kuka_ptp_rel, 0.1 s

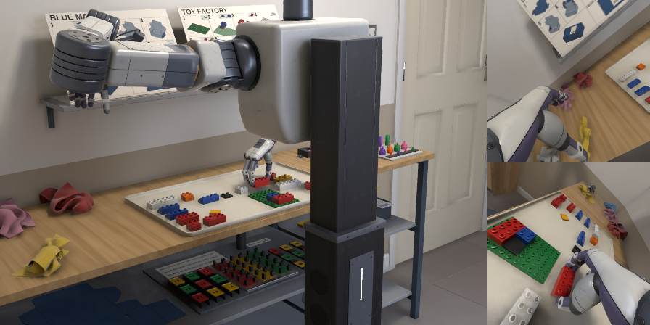R joints 40 41 -51 71 93 -70 -81, 531 -241 43, 0 0 -100, -3 100 0, 57, tips 15 13 125, 24 85 125, 6 85 125, -10 40 61, -21 40 55. L joints 67 106 -51 137 85 -66 37, 380 381 396, 0 0 -100, -100 0 0, 96, tips 15 12 123, 21 -106 124, 4 -106 125, -13 -107 122, -28 -104 102. Torso joints 785. Base. Camera -1052 956 658, 78 -56 -27, -59 -81 -3

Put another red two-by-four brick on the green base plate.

R: PTP_REL {A1 -2.18, A2 1.94, A3 0.21, A4 4.89, A5 -0.67, A6 1.59, A7 3.06}
R: GRIP(42.5)
R: SET_little({little_x 0.7, little_y 1.1, little_z -1.2})
L: PTP_REL {A1 -0.04, A2 -0.10, A3 -0.01, A4 -0.09, A5 -0.05, A6 -0.01, A7 -0.02}
